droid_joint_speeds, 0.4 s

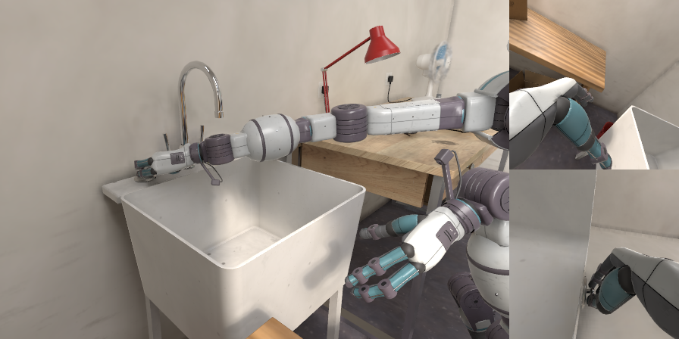R joints 120 12 -91 32 7 -17 18, 1236 -161 890, 78 -50 -37, 60 77 23, 10, tips 21 40 153, 30 74 156, 6 65 153. L joints 52 13 7 140 2 -99 86, 690 305 896, 72 -40 -56, -40 -91 14, 119, tips 21 13 152, 30 -130 154, 6 -130 154. Torso joints 267. Camera 890 827 1267, 0 -94 -35, -100 0 0

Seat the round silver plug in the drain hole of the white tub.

[0.02, 0.43, -0.02, 0.87, -0.10, -0.40, 0.12, 1.00, 0.000, 0.000, 0.000, 0.000, 0.000, 0.000, 0.000, 0.000, 0.000, 0.01, 0.00, 0.01, 0.00, 0.01, -0.01, 0.00, 0.00, 0.000, 0.000, 0.000, 0.000, 0.000, 0.000, 0.000, 0.000, 0.000, -0.005]
